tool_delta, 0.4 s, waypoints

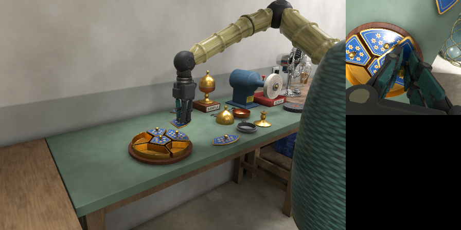R 44 355 949, -1 100 -1, 59 0 -81, 13. Base. Camera 499, 0 34 94, 100 1 0

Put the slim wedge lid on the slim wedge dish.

R501501498500500500487 B499500524
